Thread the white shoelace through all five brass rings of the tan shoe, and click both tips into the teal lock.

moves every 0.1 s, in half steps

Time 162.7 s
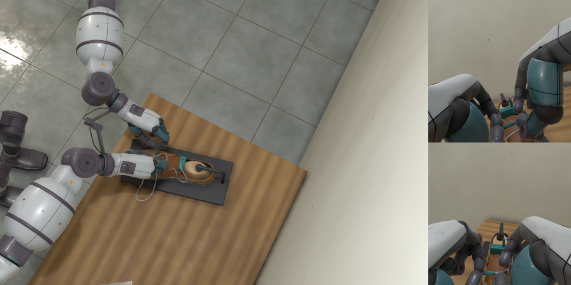C570 R475870369532585543591485461003t524541634i527575635m509555593e367820260 L479873378536583458412546516000t525452633i528435636m509444578e424836520

hold
hold
hold
hold
R501502504 L502502500500502502500
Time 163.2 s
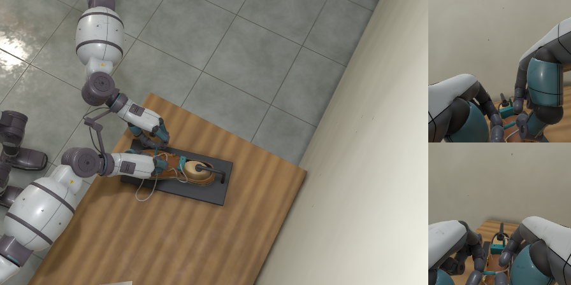C570 R475870369532585543591485461003t524541634i527575635m509555593e367820260 L479873378536583458412546516000t525452633i528435636m509444578e423836520

R502504510502500502500 L502502500500506502500
R505508515
R505508517
R505508515
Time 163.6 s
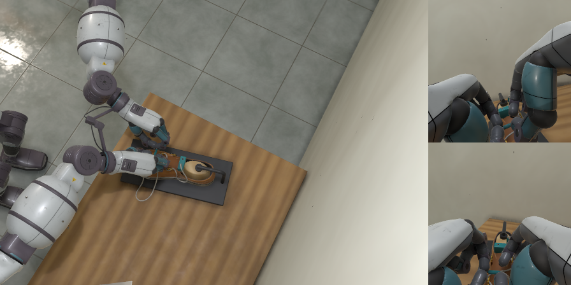C570 R476871371531584544591486461003t524541634i527575635m509555593e369821262 L479873378534584457413545518000t525452633i528435636m509444578e423836521

R502504510
R501502506
Re502494500
hold
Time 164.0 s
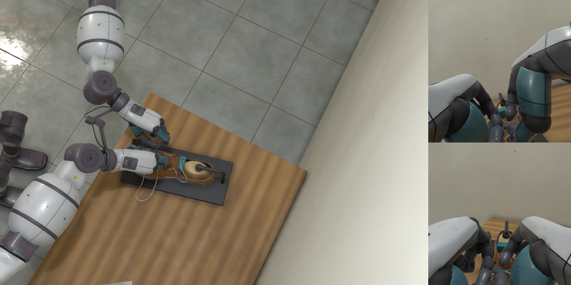C570 R476872373532584544591486461003t524541634i527575635m509555593e370821263 L479873378534584457413545518000t525452633i528435636m509444578e423836521

Rt500502500i500498500
R500502500500498500500t500505500i501495500
hold
Rt500504500i501495500
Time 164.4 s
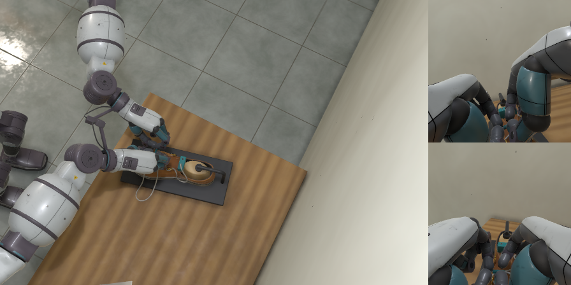C570 R476872373531584544591486462000t524545634i527571635m509555593e370821263 L479873378534584457413545518000t525452633i528435636m509444578e423835521

Rt500504500i500495500
Ri500495500
Rt500504500i499500500 Lt501497498i501502499
Rt501502498i501497498 Lt500499499i500501499
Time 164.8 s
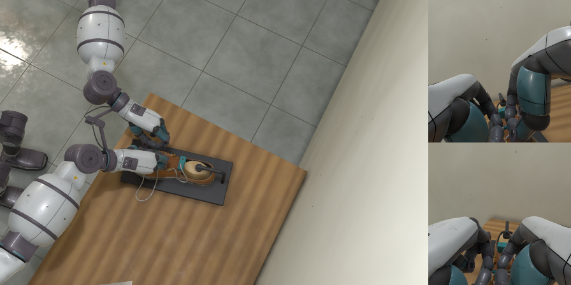C570 R476871373531584544591486462000t524548634i527568636m509555593e370821263 L479873378534584457413545518000t525452633i528435636m509444578e423835521

Rt501505496i501494496m500500496 Lt500501500i500499500
Rt501508495i502490494
Rt501507496i502492495m500500496 Lt500501500
Rm500500496 Lt500504500i499494500m500501506
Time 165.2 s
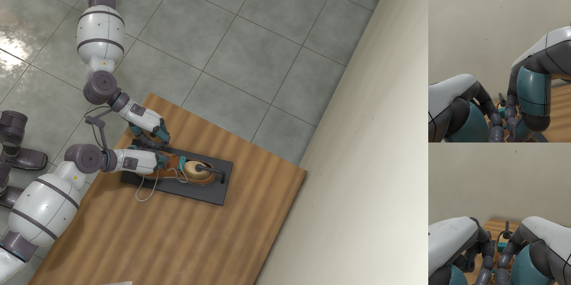C570 R476872373531584544591486462000t525548633i527568636m509555589e370821263 L479873378534584457413545518000t524453633i528434636m509444578e423835521

Rm500500496 Lt500507500i499491499m500501507
Rm500500496 Lm500500507
Lt500503500m500500507
Rm500500496 Lm500500507
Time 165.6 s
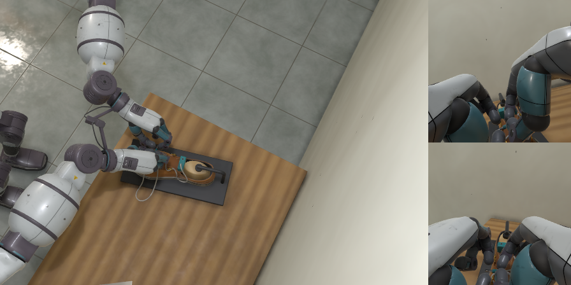C570 R476872373531584544591486462000t525548633i528568636m509555584e370821263 L479873378534584457413545518004t524459633i527426635m509445587e423835521

Lt500499500m500500503
R500500498m500500496 L501500504m500500502
R499498494 L504500509m500500502
R500496490500504500500 L507498515496500499500
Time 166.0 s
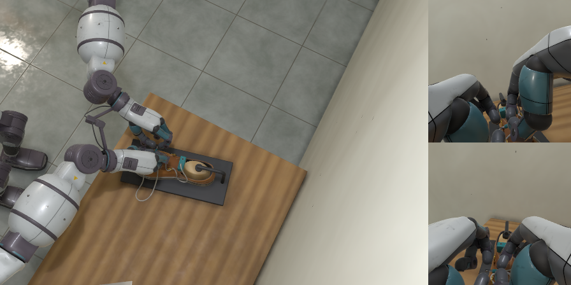C570 R476871372531584544591486462000t525548633i528568636m509555579e369821262 L479873378534584457413545518003t524458633i527425635m509445592e423835522

R505494485502506498500 L512496518491500496500
R515492483501512496500 L518496519484502493500e477512529
R525492481503516493500 L526498517477502488500e469524531
R531492482502520491500 L532496516471504485500e463538528
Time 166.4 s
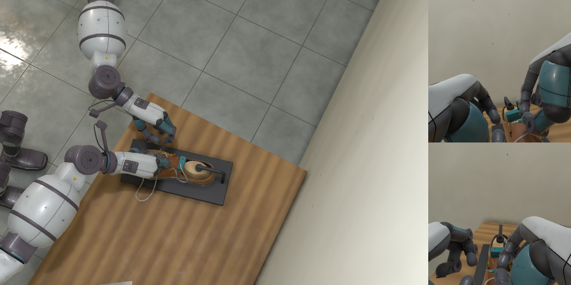C570 R479870369537583542588484455000t525548633i528568636m509555579e369822263 L483872381538578449415551514003t524458633i527425635m509445593e419837527

R533496481502522491500 L533498514468504482500e456554523
R531496484502522491500t500509496i501490495m500501500 L533498512468504482500e456560515
R528498486502520491500 L530500508468502484500e458564504
R520506490501516494500 L527506501475502487500e466560492
